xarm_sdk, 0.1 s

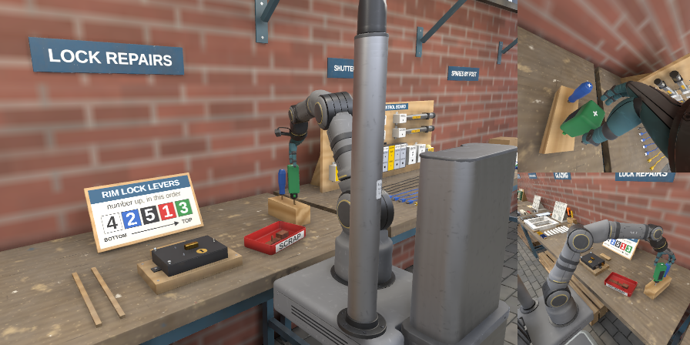R 560 -229 1116, 0 0 -100, 80 -60 0, 66, tips 13 -1 105, 20 78 105, 5 78 106. Base. Camera -431 655 1352, 79 -57 -20, -59 -81 -3
arm.set_servo_cartesian([560.3, -229.2, 1116.4, -180.0, 0.0, 53.0])
arm.set_gripper_position(696)
arm.move_thumb(12.7, -0.6, 104.8)
arm.move_index(20.1, 77.6, 105.4)
arm.move_middle(5.4, 78.5, 105.7)
base.move(0.0, 0.0, 0.0)

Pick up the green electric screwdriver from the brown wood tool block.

arm.set_servo_cartesian([562.3, -228.2, 1080.1, -180.0, 0.0, 53.0])
arm.set_gripper_position(619)
arm.move_thumb(12.7, 3.4, 104.8)
arm.move_index(20.1, 72.6, 105.4)
arm.move_middle(5.4, 74.5, 105.7)
base.move(0.0, 0.1, 0.0)
